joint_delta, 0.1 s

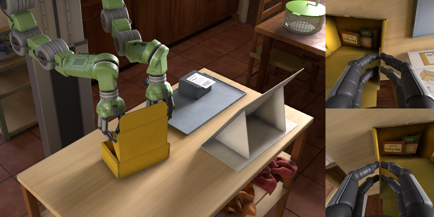R joints -12 10 69 30 40 -124 -29, 616 -98 169, 17 -2 -99, 11 99 0, 0, tips 19 -6 146, 18 8 146, -18 7 146, -18 -7 146. L joints -12 16 52 47 47 -134 -28, 622 91 170, 17 0 -99, -1 100 0, 0, tips 18 7 147, 18 -7 146, -18 -7 146, -18 7 146. Torso joints 747. Base. Camera 1579 -599 1068, -66 48 -59, 57 82 3

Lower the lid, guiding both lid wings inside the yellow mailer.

R496503501494496501523500t500509496i500486493m500486493r500514493 L496497507495495502535500t500489495i500517492m500513493r500487494 B500500500
